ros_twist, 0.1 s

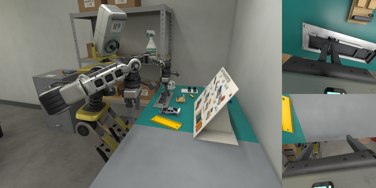R 302 -355 969, 0 0 -100, 0 -100 0, 110. L 404 237 849, 1 0 -100, -10 -100 0, 13. Base. Camera 460 -941 1294, -20 91 -37, 98 20 -4

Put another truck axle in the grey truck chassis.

right_twist: {linear: {x: 0.000, y: 0.000, z: 0.000}, angular: {x: 0.00, y: 0.00, z: 0.00}}
right_gripper: {position: 0.110}
left_twist: {linear: {x: 0.128, y: 0.098, z: 0.055}, angular: {x: 0.00, y: -0.01, z: 1.17}}
left_gripper: {position: 0.013}
cmd_vel: {linear: {x: 0.000, y: 0.000}, angular: {z: 0.00}}
